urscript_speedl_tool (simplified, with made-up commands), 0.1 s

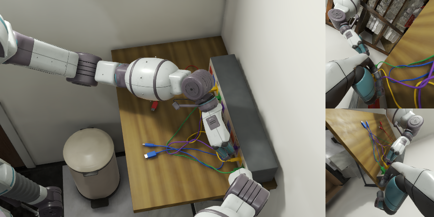R 255 1112 469, 46 88 -9, -17 19 97, 5, tips 24 40 133, 26 77 135, 9 54 93. L 208 1162 666, 47 88 -7, -17 17 97, 0, tips 26 -47 132, 28 -69 134, 9 -54 86. Base. Camera 1205, -1 81 59, 100 1 0

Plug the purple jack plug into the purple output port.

right: speedl(in_tool([0.000, 0.000, 0.000, 0.00, 0.00, 0.00]), a=5)
right: rq_move(245)
right: set_thumb([0.000, 0.000, 0.000])
right: set_index([0.000, 0.000, 0.000])
right: set_middle([0.000, 0.000, 0.000])
left: speedl(in_tool([0.000, -0.007, -0.025, 0.00, 0.00, 0.00]), a=5)
left: rq_move(231)
left: set_thumb([-0.004, 0.020, 0.004])
left: set_index([-0.001, -0.011, 0.004])
left: set_middle([0.000, 0.000, 0.000])
set_base([0.000, 0.000, 0.00])
